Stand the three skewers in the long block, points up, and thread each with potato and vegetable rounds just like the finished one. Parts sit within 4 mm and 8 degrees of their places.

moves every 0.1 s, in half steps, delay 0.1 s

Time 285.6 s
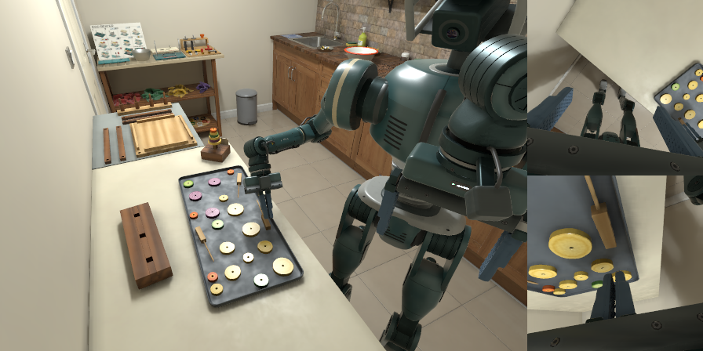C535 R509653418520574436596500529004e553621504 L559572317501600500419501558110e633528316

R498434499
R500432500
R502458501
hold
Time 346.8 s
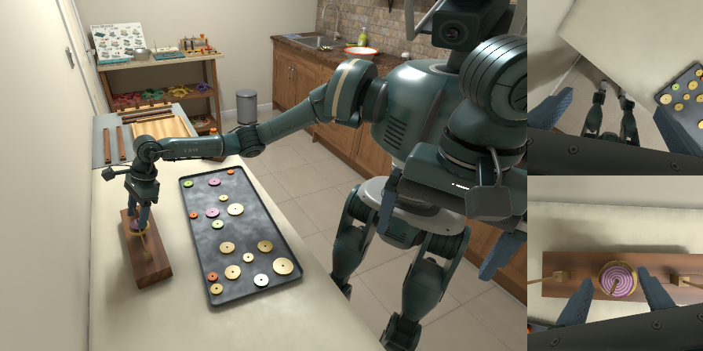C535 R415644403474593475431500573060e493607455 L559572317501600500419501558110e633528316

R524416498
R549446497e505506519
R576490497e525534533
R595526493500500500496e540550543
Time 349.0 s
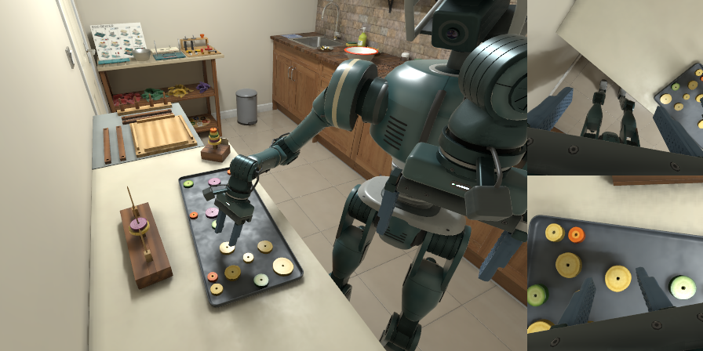C535 R478657399474593474431501573056e522629478 L559572317501600500419501558110e633528316

R498550501500500500497
R500542500
R500526500498500501497
R500514500
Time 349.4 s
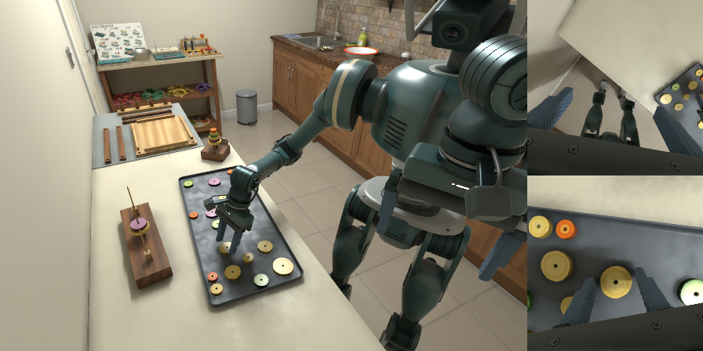C535 R478666399474593474431501573053e525630479 L559572317501600500419501558110e633528316

R500504500500500500497
hold
R499498498500500500497
hold
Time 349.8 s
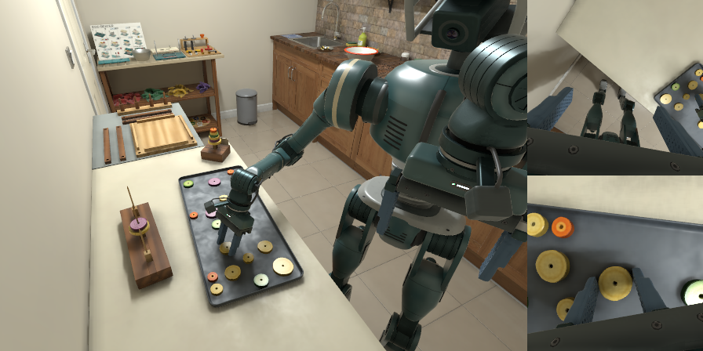C535 R478667399474593474431501573047e525630479 L559572317501600500419501558110e633528316

R500500500500500500497
hold
hold
R500500500500500500497
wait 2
R500486500
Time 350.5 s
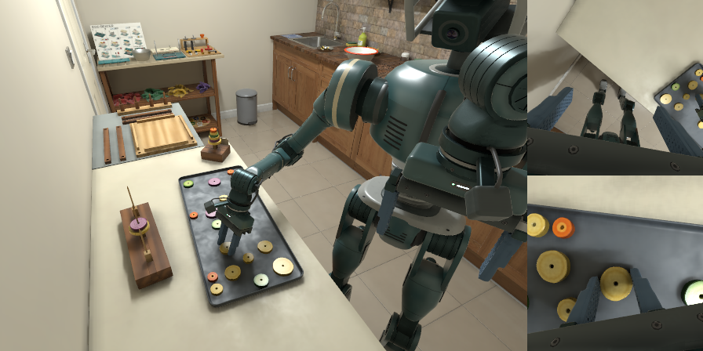C535 R478667399474593474431501573042e525630479 L559572317501600500419501558110e633528316

R498468501
R488442501e479492491
R474426503e467486486
R446428506e454478481
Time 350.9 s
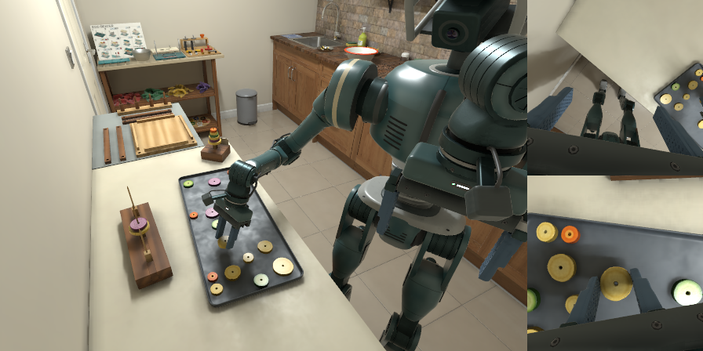C535 R476658399474593474431501573042e523629479 L559572317501600500419501558110e633528316

R422442508e447472481
R409450509e444470477
R406454510e446468477
R403454509e446464475
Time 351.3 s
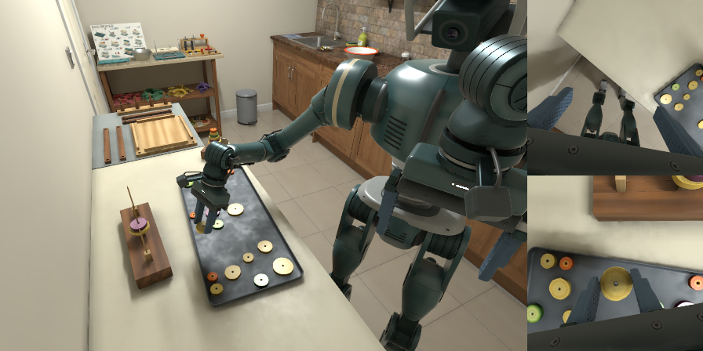C535 R460646401474593474431501573042e513624475 L559572317501600500419501558110e633528316

R405454507e447460471
R406454506e450458468
R406454504e452456465
R406454504e452452459
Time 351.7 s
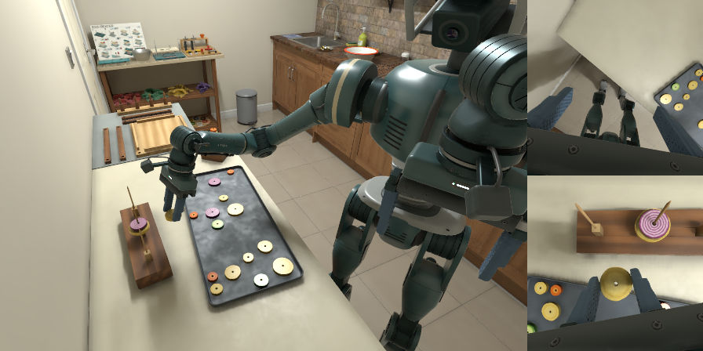C535 R439637402474593474431501573042e501616469 L559572317501600500419501558110e633528316

R405456502e455450454
R412458503e459450453
R426466501
R451484501
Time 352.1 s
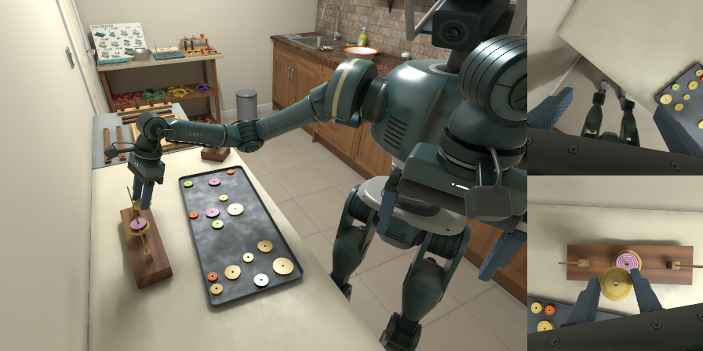C535 R420628403474593474431501573042e492605459 L559572317501600500419501558110e633528316

R473502501
hold
R498504499
hold
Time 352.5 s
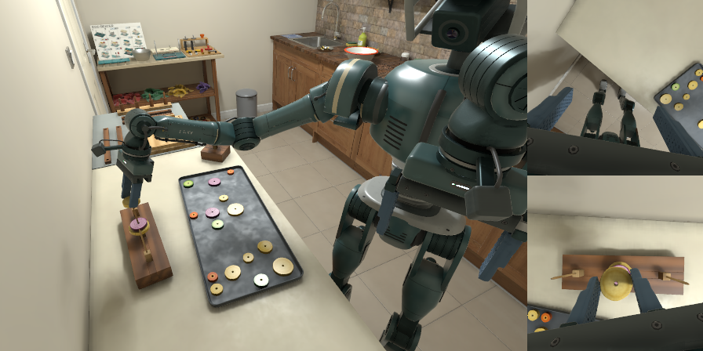C535 R415627403474593474431500573042e489601455 L559572317501600500419501558110e633528316

hold
R500508500
R500516500
R500522500
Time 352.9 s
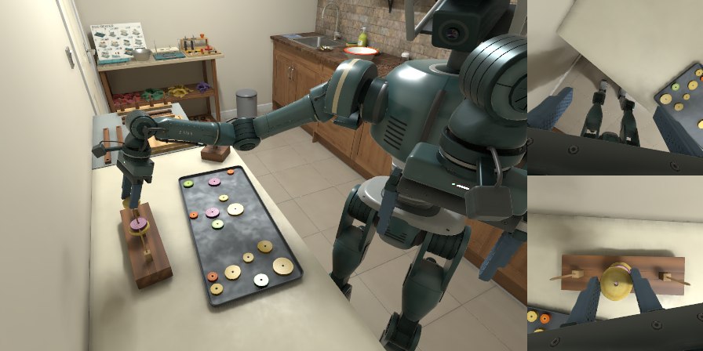C535 R415628403473593475431500573042e489601455 L559572317501600500419501558110e633528316

R500526500
R502536499
R502548499
R500558500
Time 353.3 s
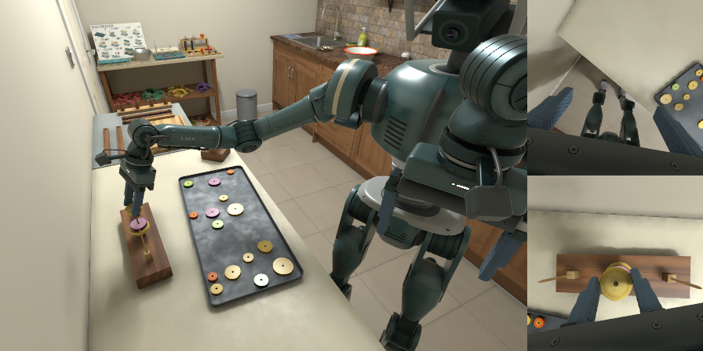C535 R415635403473593474431500573042e490603456 L559572317501600500419501558110e633528316

R498558501
R500544500
R500524500500500500515
hold
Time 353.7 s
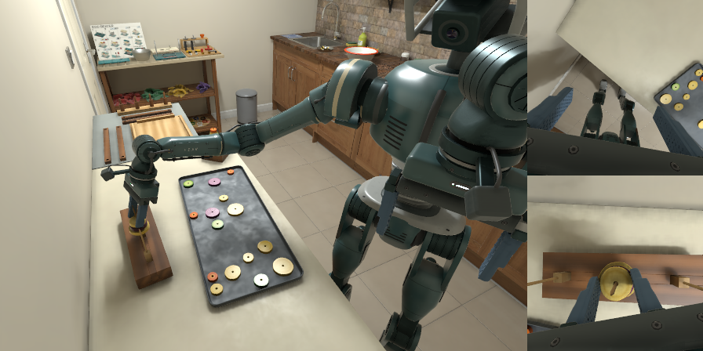C535 R415645403474593474431500573042e492607456 L559572317501600500419501558110e633528316

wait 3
R500500500
hold
hold
R500486500e501500496
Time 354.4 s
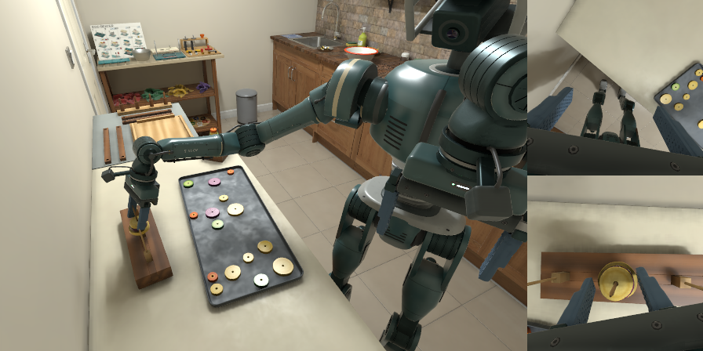C535 R415646403474593474431500573057e492607456 L559572317501600500419501558110e633528316

R500466500e497494495
R502438499
R505420503
R522428506500496500500
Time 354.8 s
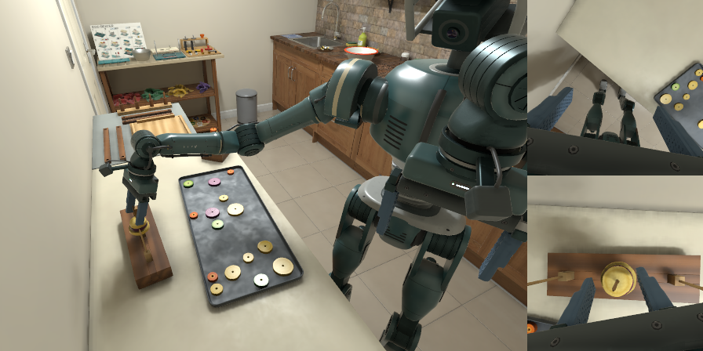C535 R415639403474593475431500573057e491605456 L559572317501600500419501558110e633528316

R543454513502494499500
R566496522500492500500e524528554
R580526529500488500494e541542568
R589546530500486500500e552546571
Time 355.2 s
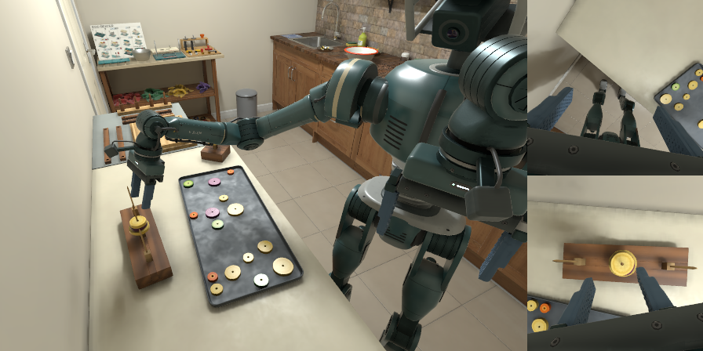C535 R423629406474593474429500570057e493605463 L559572317501600500419500558110e633528316

R591548532499486498500e558542570
R592552534499488498500e565542566
R590550534499488498500e568538561
R590552536500486500500e575536557
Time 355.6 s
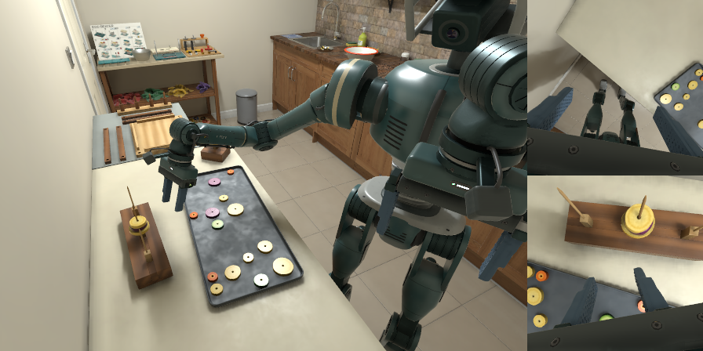C535 R442639412477593471423500563051e504615477 L559572317501600500419500558110e633528316

R588550537500486500500e578532552
R584550538501488498500e579528547
R573548532499490498500
R549544522500492500500
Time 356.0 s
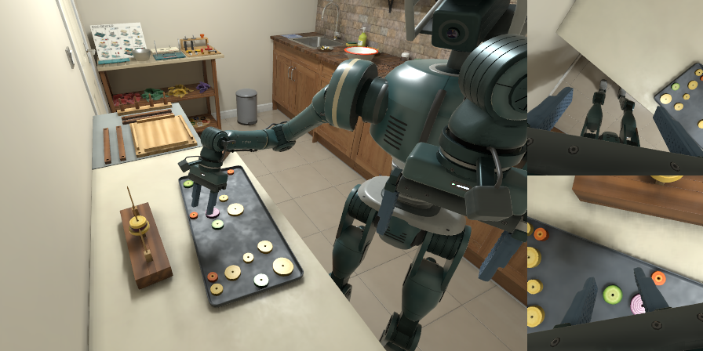C535 R461649420480593469417501556051e521622489 L559572317501600500419500558110e633528316

R523534510
R507520502
hold
R500502500
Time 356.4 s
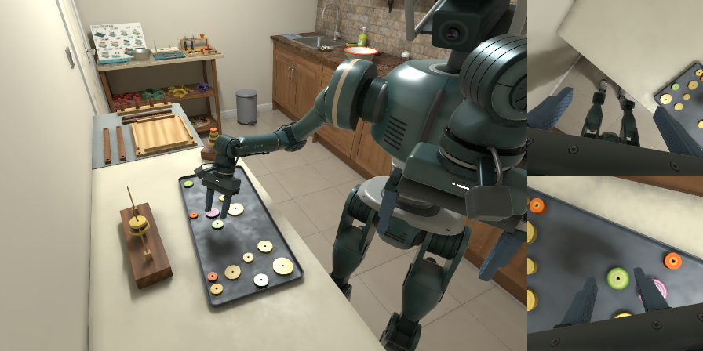C535 R467656423481593468415501553051e529624492 L559572317501600500419501558110e633528316

hold
R500502500
R500510500
R500522500
R500540500
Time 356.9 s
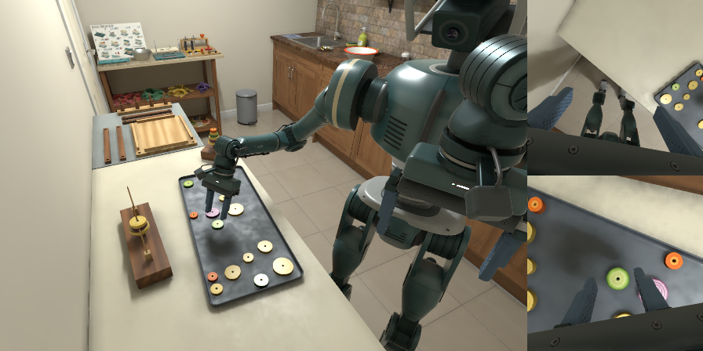C535 R467657423481593468415501553051e529624492 L559572317501600500419501558110e633528316

R500550500500500500497
R500542500
R500528500500500500497
hold
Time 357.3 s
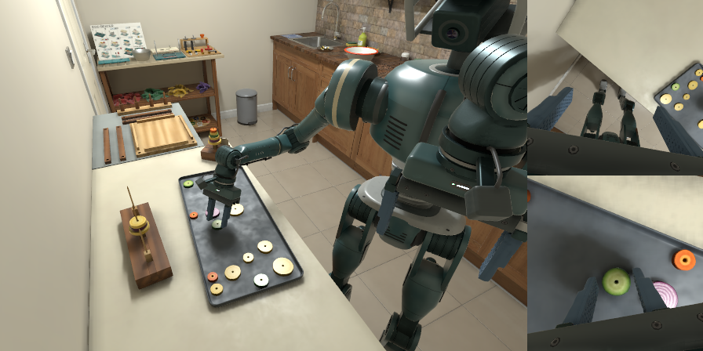C535 R467666423481593468415501553048e531625492 L559572317501600500419501558110e633528316

R500504500500500500497
hold
R500500500500500500497
hold
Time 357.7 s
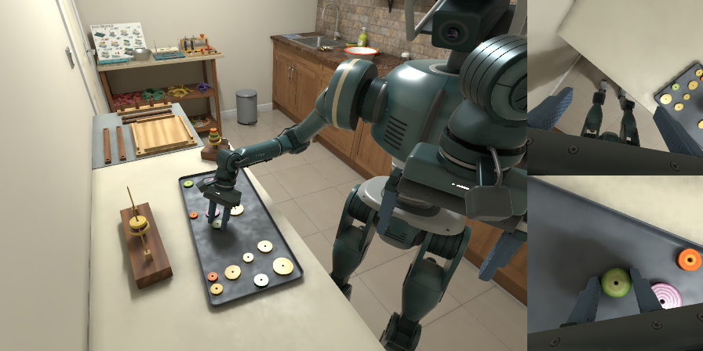C535 R468667423481593468415501553042e532626492 L559572317501600500419501558110e633528316

R500500500500500500497
hold
hold
R500500500500500500497
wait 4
R498484501
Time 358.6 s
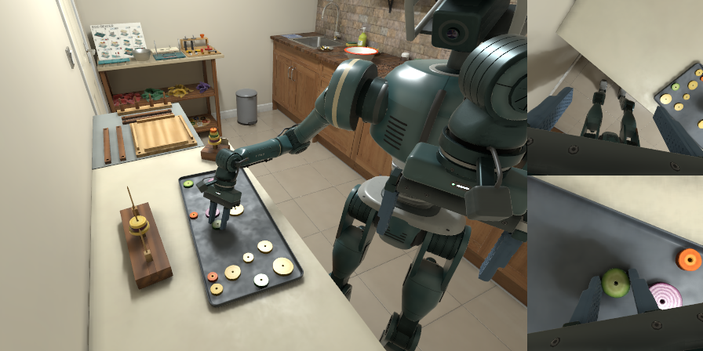C535 R468667423481593468415501553037e532626492 L559572317501600500419501558110e633528316

R498462501
R486434495
R473416491e451482488
R447414481e431478473
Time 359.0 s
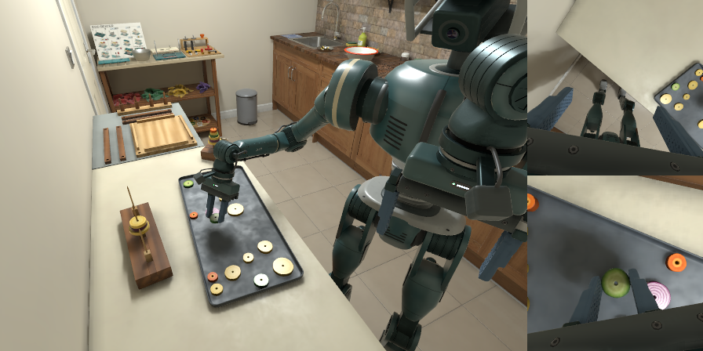C535 R466658423481593468415501553037e529624492 L559572317501600500419501558110e633528316

R429424473
R418430470
R416432471
R415434469
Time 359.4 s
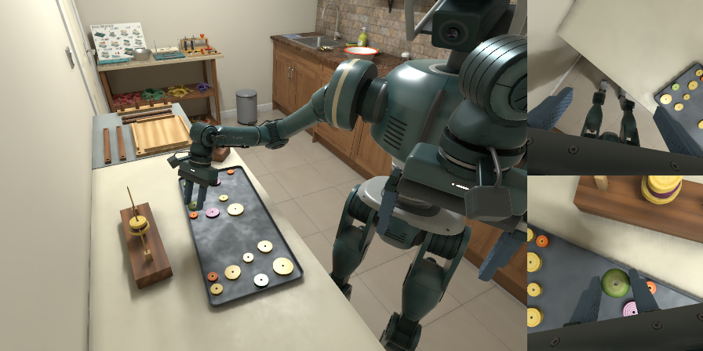C535 R450642417481593468415501553037e513617486 L559572317501600500419501558110e633528316

R413436467e427450445
R410444466e433452435
R408452464e439452427
R407466462e447454419
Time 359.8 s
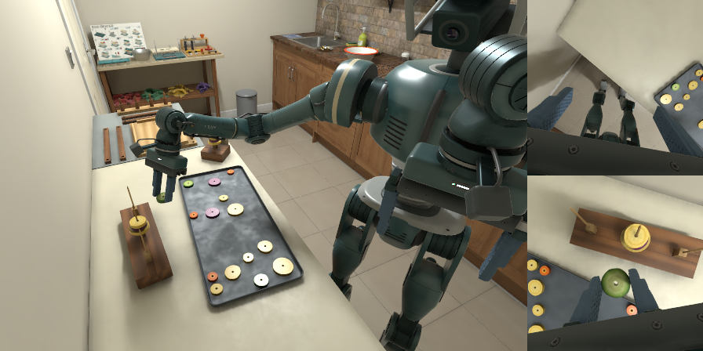C535 R432629410481593469415501553037e497606474 L559572317501600500419501558110e633528316

R413482461e459460414
R438502469
R466514480
R487514491501500502500
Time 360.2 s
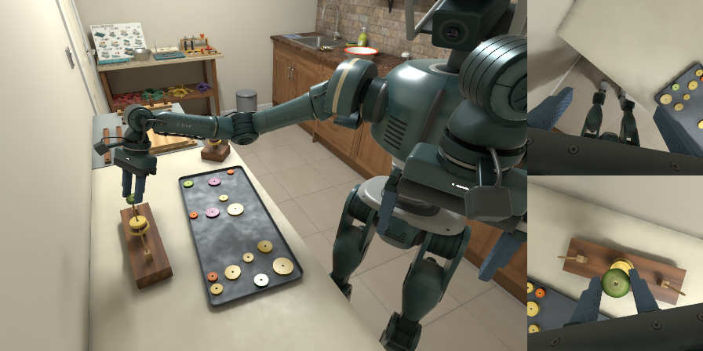C535 R416626403481593469415501553037e488598458 L559572317501600500419501558110e633528316

R497508497
hold
hold
R500508500
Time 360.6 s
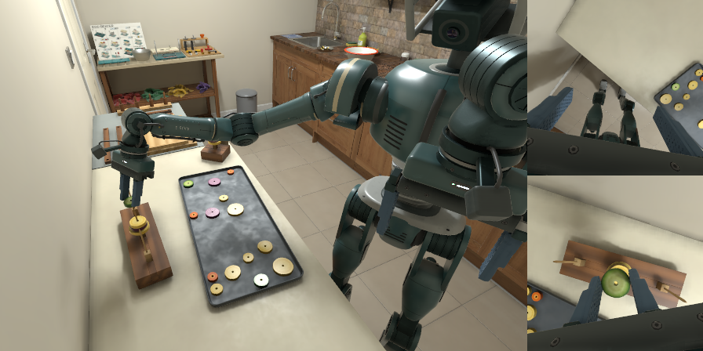C535 R415627403481593469415500553037e488598456 L559572317501600500419501558110e633528316

R500516500
R500520500
R500522500
R500530500
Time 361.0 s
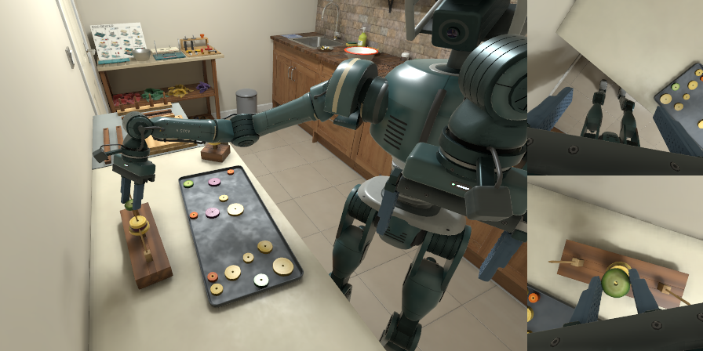C535 R415631403481593469415500553037e488599457 L559572317501600500419501558110e633528316

R500540500
R500550500
R500552500
R502538499
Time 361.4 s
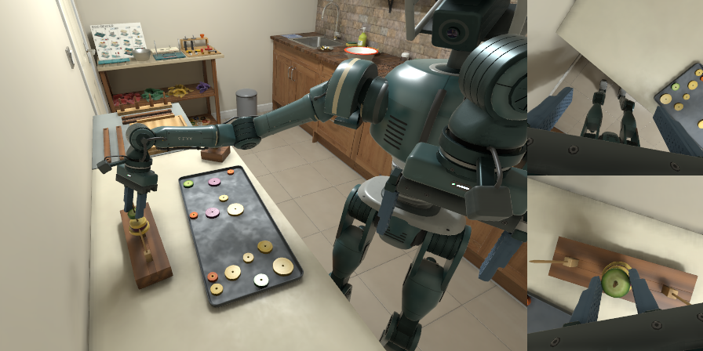C535 R415640403481593469415500553037e489601457 L559572317501600500419501558110e633528316

R500520500500500500515
R500508500
hold
hold
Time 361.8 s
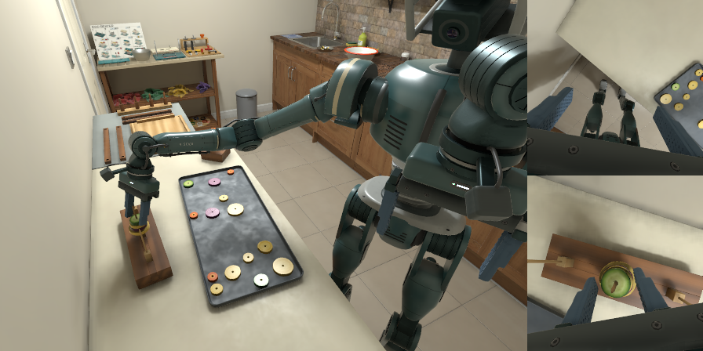C535 R415644403481593469415500552052e490603457 L559572317501600500419501558110e633528316

hold
hold
R500482500
R500462500
R506436498e492486502
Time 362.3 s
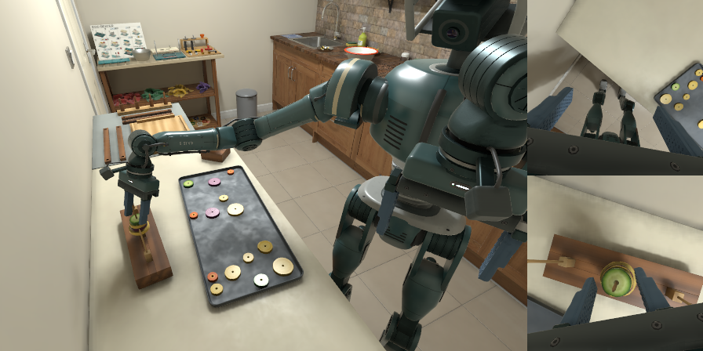C535 R415641403481593469415500552052e490603457 L559572317501600500419501558110e633528316

R517422495e493486506
R545442490e504502522
R573476485500500500491e518522537
R593514484e530540544
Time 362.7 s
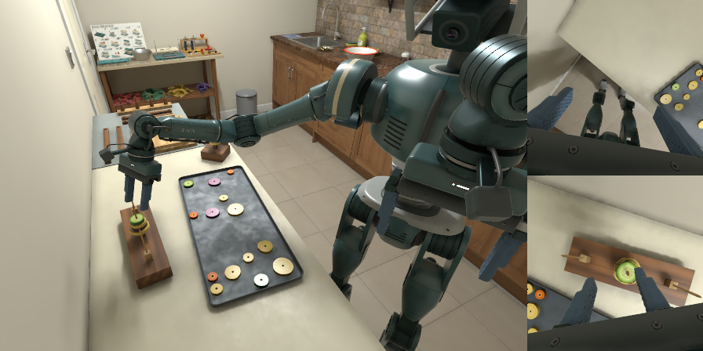C535 R422629401481593469415500553052e489601459 L559572317501600500419501558110e633528316

R603532481
R606540478
R608540478
R606540480e542542526
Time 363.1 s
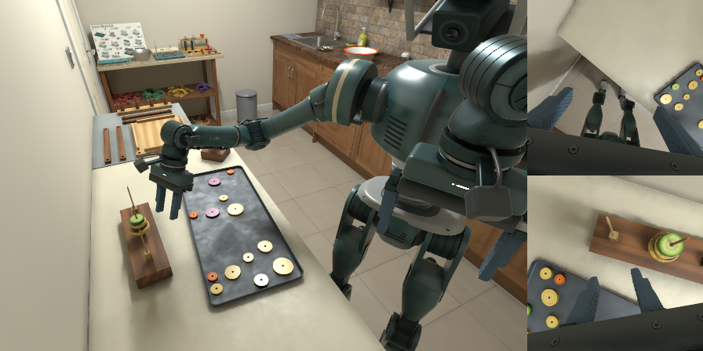C535 R443634397480593469415500553043e496609469 L559572317501600500419501558110e633528316

R607542482e543542522
R606540485e542538520
R607540484e542534518
R607538484e543532513
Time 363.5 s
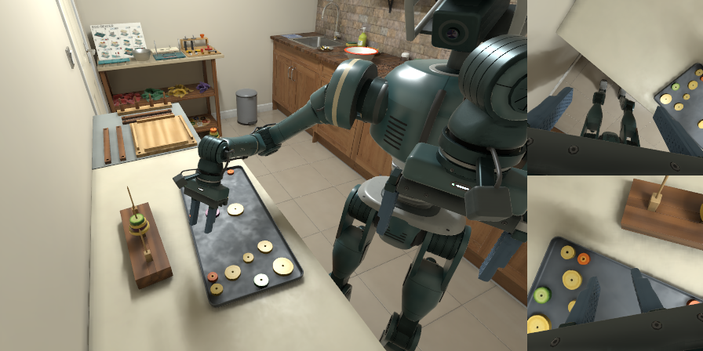C535 R466643394481593468415500553043e505617474 L559572317501600500419501558110e633528316

R606538485e542532512
R602538487e542530510
R592538488e539528508
R562536492
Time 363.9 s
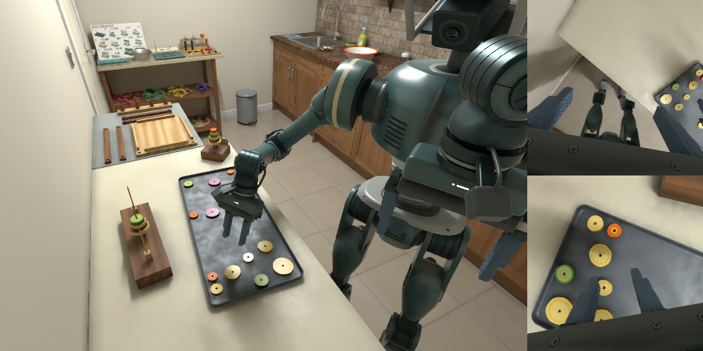C535 R488650391481593468415501553043e514624477 L559572317501600500419501558110e633528316

R532534496
R510522499
hold
hold
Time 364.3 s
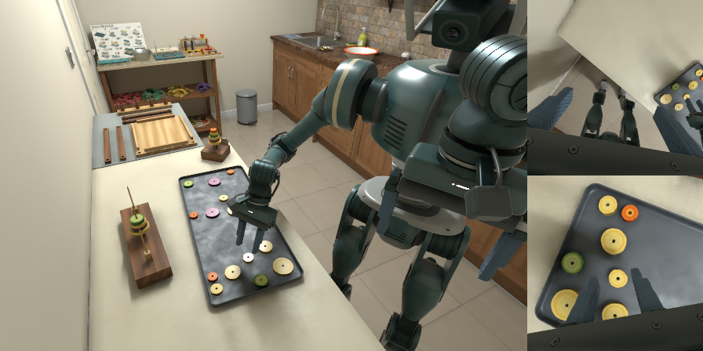C535 R494656390481593468415501553043e519627478 L559572317501600500419501558110e633528316

R500500500
R500502500
R500510500
R500524500
R500540500
R500550500500500500497
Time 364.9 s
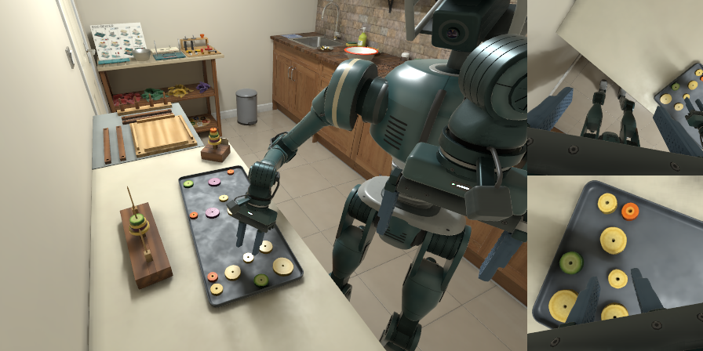C535 R494658390481593468415501553043e520627478 L559572317501600500419501558110e633528316

R500542500
R498526501
R500512500500500500497
hold
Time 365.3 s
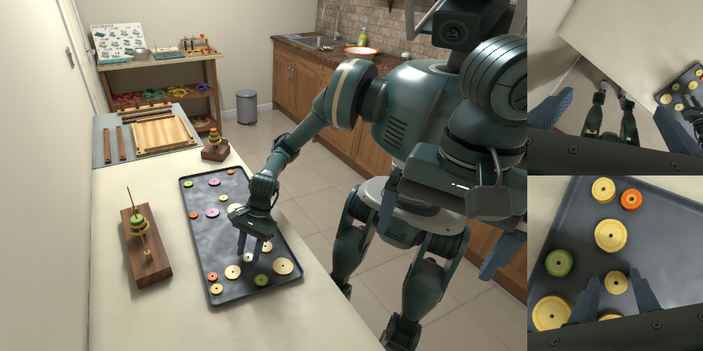C535 R494666390481593468415501553040e522628479 L559572317501600500419501558110e633528316

R500500500500500500497
hold
R500500500500500500497
hold
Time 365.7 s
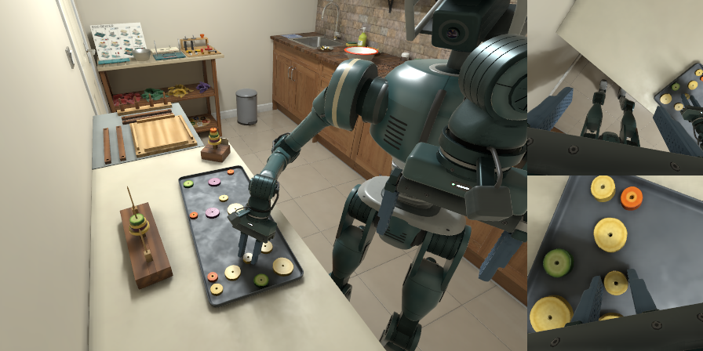C535 R494667390481593468415501553034e523628480 L559572317501600500419501558110e633528316

R500500500500500500497
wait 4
R500484500
R498466501
R485440504
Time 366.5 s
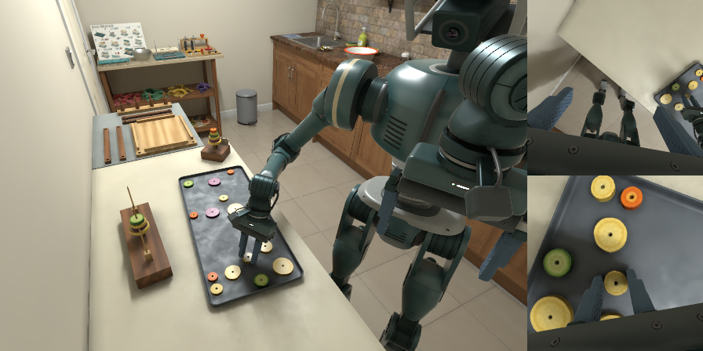C535 R494666390481593468415501553031e522628479 L559572317501600500419501558110e633528316

R468426511e469484494
R441432518
R418448526
R404458529
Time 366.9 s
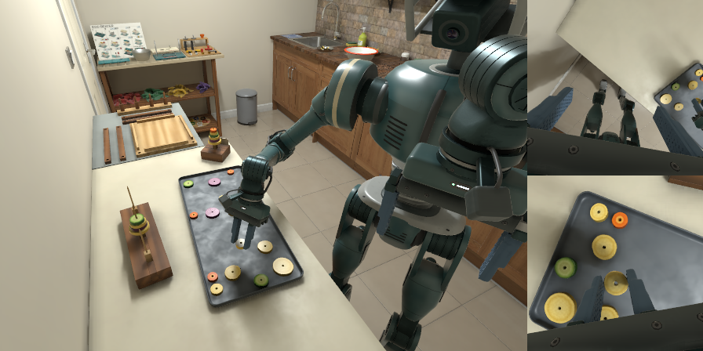C535 R487653392481593468415501553031e516625479 L559572317501600500419500558110e633528316

R400460529
R399462527
R398462523e463470487
R400462520e461470479
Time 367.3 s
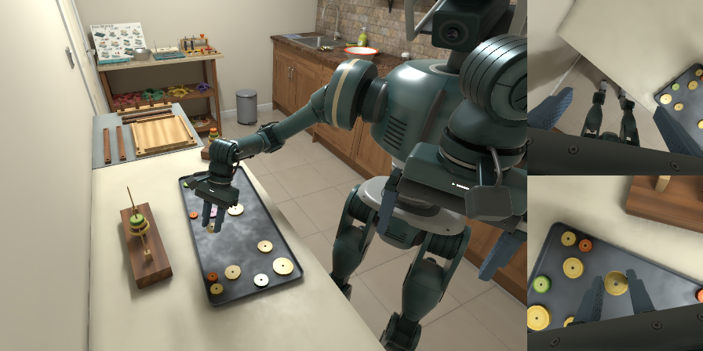C535 R467644398482593468415501552031e508617480 L559572317501600500419500558110e633528316

R401462516e458466476
R398462513e456464468
R397462509e456462460
R396462507e456460452
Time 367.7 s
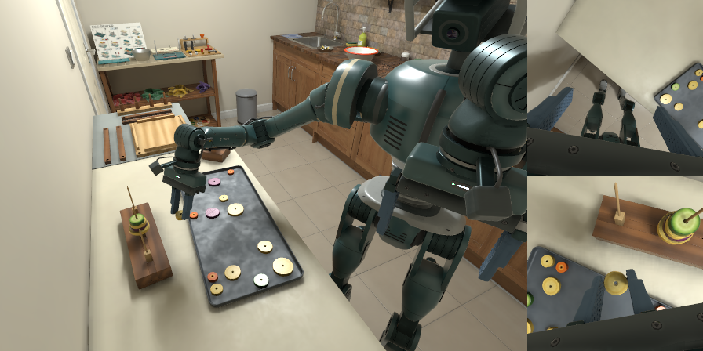C535 R445636402482593469415501552031e499610474 L559572317501600500419501558110e633528316

R400462506e457458445
R406464504
R416470502
R442488501
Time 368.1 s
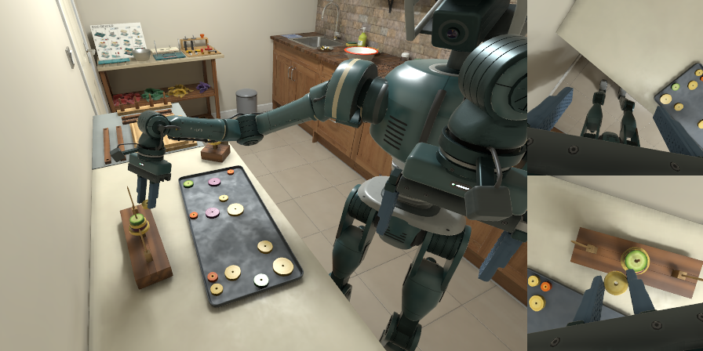C535 R424628403482593469415501552031e490601463 L559572317501600500419501558110e633528316

R469504500
R487508499
hold
hold
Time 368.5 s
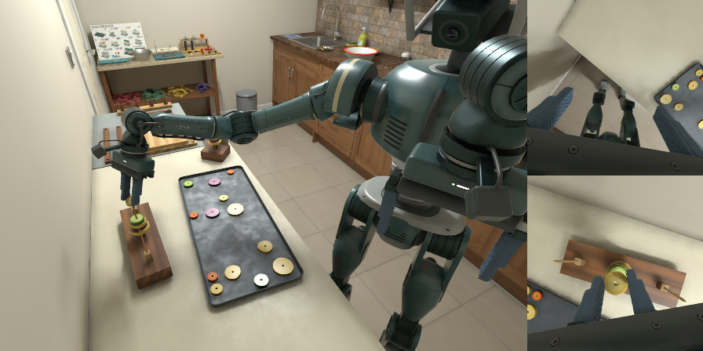C535 R415627403481593469415500552031e487597457 L559572317501600500419501558110e633528316

hold
R501508498
R501514498
R500520500
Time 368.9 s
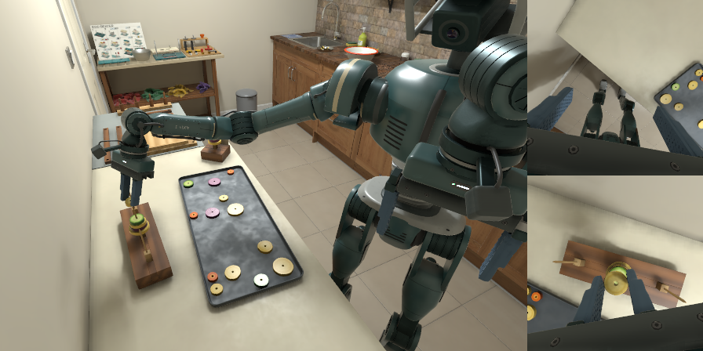C535 R415628403481593469415500553031e487597457 L559572317501600500419501558110e633528316

R500522500
R500526500
R500532500
R500538500
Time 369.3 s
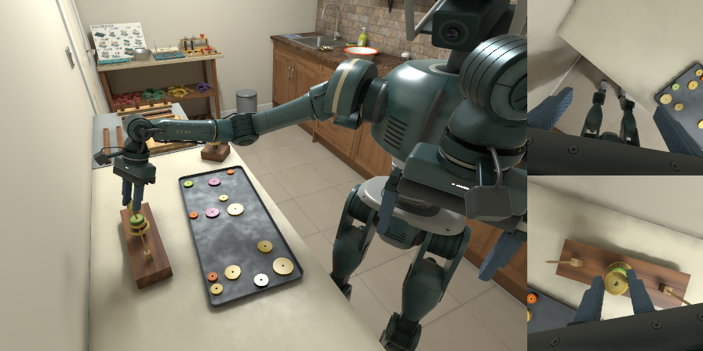C535 R415632403481593469415500552031e488599458 L559572317501600500419501558110e633528316

R502542501
R500532500
R500518500500500500513
R500508500
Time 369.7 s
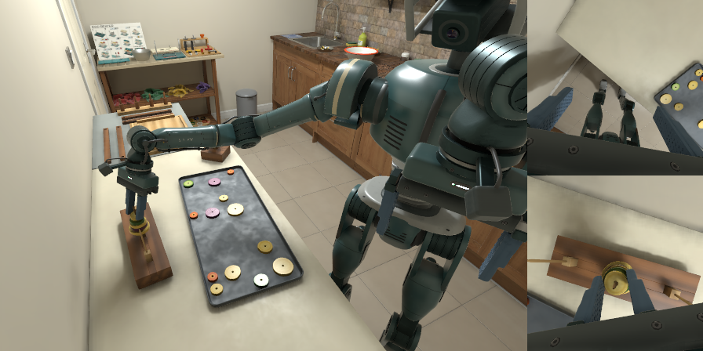C535 R415640403481593469415500553031e489601458 L559572317501600500419501558110e633528316

hold
hold
hold
hold
R500484500
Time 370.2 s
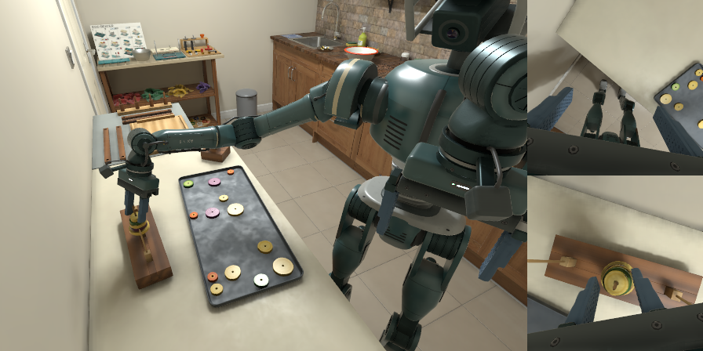C535 R415641403481593469415500553044e490602458 L559572317501600500419501558110e633528316

R500468500
R503446503500502500500e494488500
R510436508500504500500
R525454518500512500500
